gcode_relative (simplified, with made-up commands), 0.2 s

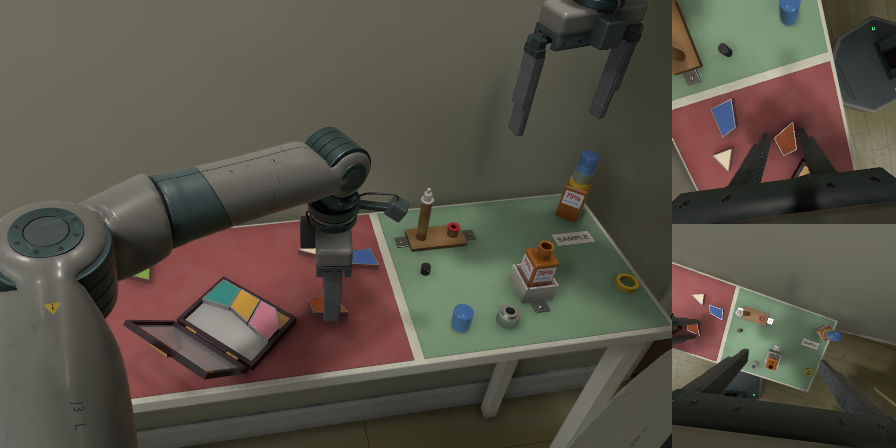R 598 -433 1050, 0 0 -100, -6 -100 0, 128. L 603 -83 804, 0 1 -100, -92 38 1, 51. Camera 85 150 1489, 67 -31 -68, -40 -92 2

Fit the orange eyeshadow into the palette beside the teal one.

T2 G91 G1 X0.0 Y0.0 Z0.0 A0.0 B0.0 C0.0 S33.3
